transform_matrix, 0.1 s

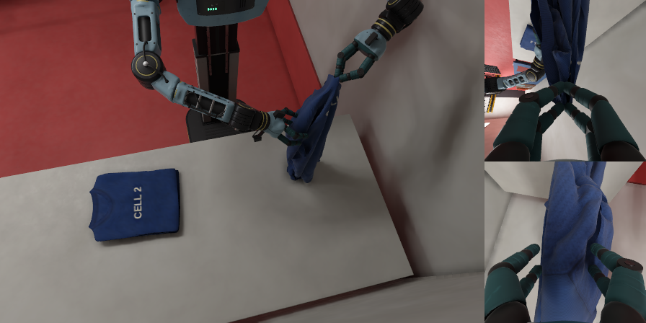R 540 155 395, 10 86 -50, -98 -1 -20, 72, tips 19 -44 131, 19 44 131, -19 44 131, -19 -44 131. L 517 243 630, 41 -71 -57, 86 50 0, 0, tips 19 3 131, 19 -6 132, -19 -9 133, -19 5 133. Base. Camera 989 -185 1362, -36 13 -93, 22 97 5
right matrix: 0.177 -0.979 0.099 0.540 -0.509 -0.005 0.861 0.155 -0.842 -0.203 -0.500 0.395; gripper: 0.072; thumb: 0.019 -0.044 0.131; index: 0.019 0.044 0.131; middle: -0.019 0.044 0.131; ring: -0.019 -0.044 0.131
left matrix: -0.290 0.863 0.412 0.517 0.495 0.504 -0.707 0.243 -0.819 -0.001 -0.574 0.630; gripper: 0.000; thumb: 0.019 0.003 0.131; index: 0.019 -0.006 0.132; middle: -0.019 -0.009 0.133; ring: -0.019 0.005 0.133
base: 0.000 0.000 0.000

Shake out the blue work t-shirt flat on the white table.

right matrix: 0.177 -0.979 0.099 0.540 -0.509 -0.005 0.861 0.154 -0.842 -0.203 -0.500 0.396
left matrix: -0.290 0.864 0.413 0.517 0.495 0.504 -0.707 0.243 -0.819 0.000 -0.574 0.631; thumb: 0.019 -0.023 0.114; index: 0.019 0.031 0.104; middle: -0.019 0.032 0.103; ring: -0.019 -0.034 0.103
